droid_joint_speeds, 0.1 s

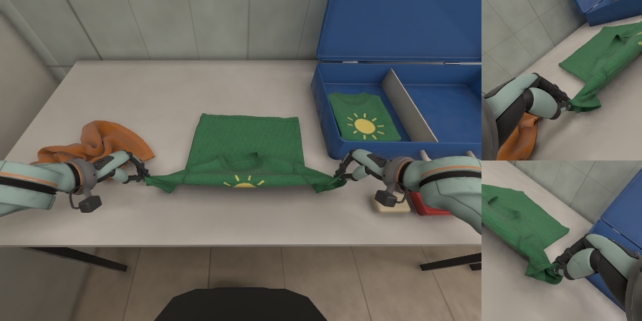R joints 12 68 -9 137 67 -67 68, 429 -234 61, 5 30 -95, 98 16 11, 0, tips 11 36 104, 18 39 104, 3 39 106. L joints 40 95 -50 138 46 -37 86, 424 232 61, 5 -30 -95, -96 24 -13, 0, tips 15 -39 102, 19 -48 107, 4 -41 104. Torso joints 174. Base. Head 0 44. Camera 184 0 496, 55 0 -83, 0 -100 0

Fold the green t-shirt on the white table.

[-0.24, -0.05, -0.09, 0.10, -0.26, -0.04, 0.04, 1.00, 0.000, 0.000, 0.000, 0.000, 0.000, 0.000, 0.000, 0.000, 0.000, -0.26, -0.07, -0.03, 0.09, -0.30, -0.12, 0.16, 1.00, 0.000, 0.000, 0.000, 0.000, 0.000, 0.000, 0.000, 0.000, 0.000, 0.000, 0.000, 0.000, 0.00, 0.00, 0.00]
